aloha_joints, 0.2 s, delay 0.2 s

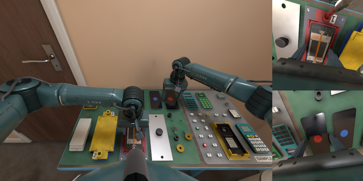R joints 72 29 -81 66 -104 84 -143, 570 -198 22, 0 1 -100, 0 100 1, 77. L joints 76 19 -95 108 -106 85 -90, 360 9 30, 1 -1 -100, 0 100 -1, 73. Torso joints 372. Base. Head 0 43. Camera 112 0 503, 73 0 -68, 0 -100 0
[1.325, 0.323, -1.660, 1.878, -1.852, 1.479, -1.563, 0.66, 1.265, 0.508, -1.406, 1.156, -1.812, 1.468, -2.502, 0.70, 0.372, 0.000, 0.000, 0.000, -0.001, 0.751]

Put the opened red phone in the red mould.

[1.324, 0.323, -1.660, 1.878, -1.853, 1.478, -1.563, 0.59, 1.261, 0.506, -1.407, 1.153, -1.814, 1.463, -2.503, 0.70, 0.372, 0.000, 0.000, 0.000, -0.002, 0.751]
